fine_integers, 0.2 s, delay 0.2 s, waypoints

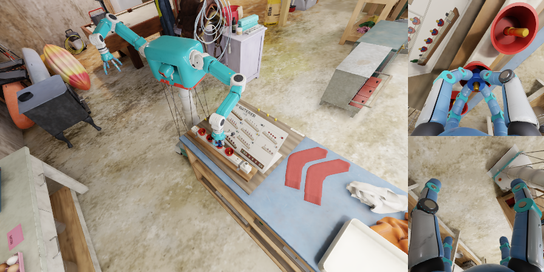R 310 -374 1236, 1 1 -100, 1 100 1, 126, tips 0 -73 123, 72 0 123, 0 72 123, -72 0 123. L 389 594 948, 1 0 -100, 44 90 0, 21, tips 0 17 122, 17 0 123, 0 -17 123, -18 0 123. Base. Camera 923 964 1849, -46 -42 -78, -53 83 -14
30974,-37412,123612,222,31295,199,12610,0,-7259,12320,7243,0,12325,0,7242,12326,-7246,0,12324,38899,59440,94808,7004,30552,-40,2077,0,1725,12250,1656,0,12296,0,-1692,12314,-1752,0,12289,0,0,0

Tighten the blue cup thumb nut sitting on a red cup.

30964,-37412,123566,201,31327,173,12610,0,-7253,12323,7235,0,12329,0,7235,12329,-7235,0,12329,38870,59459,94913,13793,28133,-34,559,0,704,11773,24,0,11460,0,27,11475,-136,0,11506,17,0,2
